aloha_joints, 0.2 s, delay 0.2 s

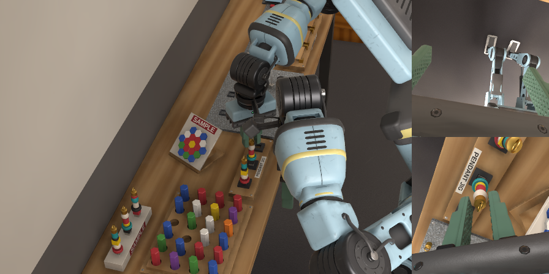R joints 143 5 -114 83 -64 73 119, 517 11 920, 0 0 -100, 76 64 0, 21. L joints 149 65 -81 124 -59 111 -114, 355 293 1093, 0 0 -100, 0 -100 0, 110. Torso joints 360. Base. Camera 187 1230 2040, 26 -71 -66, -95 -30 -5
[2.601, 1.130, -1.409, 2.161, -1.021, 1.937, -1.986, 1.00, 2.489, 0.095, -1.986, 1.449, -1.118, 1.277, 2.073, 0.19, 0.360, 0.000, 0.000, 0.000]

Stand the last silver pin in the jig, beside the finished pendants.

[2.601, 1.130, -1.408, 2.162, -1.021, 1.937, -1.985, 1.00, 2.531, 0.112, -1.953, 1.442, -1.087, 1.331, 2.048, 0.19, 0.360, 0.000, 0.000, 0.000]
